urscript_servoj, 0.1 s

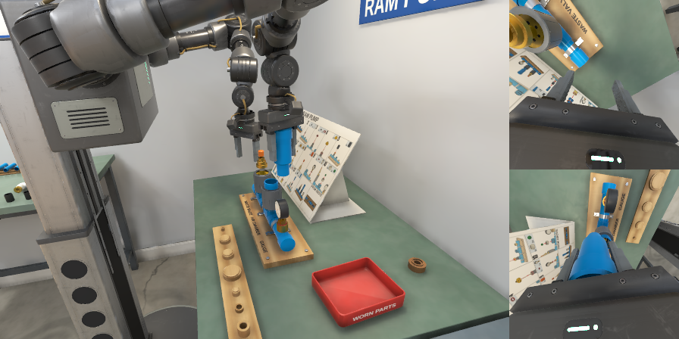R joints 106 14 -111 113 -69 7 78, 459 -104 242, 1 0 -100, -94 -34 -1, 52. L joints 100 16 -123 122 -60 -6 -132, 407 142 160, 0 0 -100, -60 80 0, 71. Torso joints 830. Base. Camera 252 -779 491, 17 91 -38, 97 -21 -6
servoj([1.8489, 0.2465, -1.9380, 1.9751, -1.1960, 0.1212, 1.3557]) # right
rq_move(134) # right
servoj([1.7529, 0.2785, -2.1395, 2.1333, -1.0403, -0.1113, -2.3009]) # left
rq_move(90) # left
set_torso([0.830])
set_base([0.000, 0.000, 0.0000])

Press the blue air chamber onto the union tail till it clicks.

servoj([1.8835, 0.2078, -1.9123, 2.0368, -1.1903, 0.1487, 1.4565]) # right
rq_move(168) # right
servoj([1.7533, 0.2774, -2.1389, 2.1306, -1.0407, -0.1089, -2.3017]) # left
set_base([0.000, 0.000, 0.0003])
